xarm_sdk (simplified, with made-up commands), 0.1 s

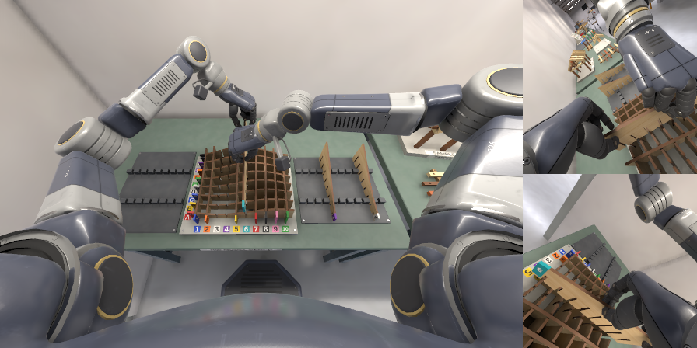R 440 57 231, 25 7 -97, -6 100 6, 1, tips 15 38 124, 23 54 125, 7 54 126, -10 43 56, -22 42 51. L 558 58 252, -5 0 -100, 0 100 0, 5, tips 15 -32 124, 16 -61 126, 7 -43 74, -10 -40 66, -21 -39 60. Base. Head 0 57. Camera 105 1 665, 54 0 -84, 0 -100 0
right.set_servo_cartesian([439.9, 57.0, 230.6, 176.4, 14.5, -177.7])
right.set_gripper_position(6)
right.move_thumb(14.9, 38.4, 123.8)
right.move_index(22.8, 54.3, 125.1)
right.move_middle(7.4, 53.8, 125.5)
right.move_ring(-10.4, 43.1, 56.0)
right.move_little(-22.0, 41.6, 50.8)
left.set_servo_cartesian([558.5, 57.8, 252.0, 179.9, -2.7, -179.7])
left.set_gripper_position(45)
left.move_thumb(14.9, -32.2, 124.3)
left.move_index(15.5, -61.3, 125.7)
left.move_middle(6.6, -43.2, 73.8)
left.move_ring(-10.0, -40.2, 65.8)
left.move_little(-20.9, -39.4, 59.5)
base.move(0.0, 0.0, 0.0)
head.move(0.1, 57.3)

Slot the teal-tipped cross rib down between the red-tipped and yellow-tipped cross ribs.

right.set_servo_cartesian([439.8, 56.2, 230.6, 176.4, 14.5, -177.7])
right.set_gripper_position(0)
right.move_thumb(15.0, 56.4, 116.8)
right.move_index(21.3, 45.8, 121.7)
right.move_middle(5.6, 42.9, 119.6)
right.move_ring(-10.7, 42.6, 55.7)
right.move_little(-21.6, 41.6, 50.7)
left.set_servo_cartesian([558.2, 56.8, 251.8, 179.8, -2.7, -179.7])
left.set_gripper_position(42)
left.move_thumb(15.2, -32.9, 123.9)
left.move_index(15.6, -59.7, 125.7)
left.move_middle(6.6, -43.1, 73.8)
left.move_ring(-10.0, -40.1, 65.4)
left.move_little(-20.9, -39.5, 59.0)
base.move(0.2, -0.2, 0.0)
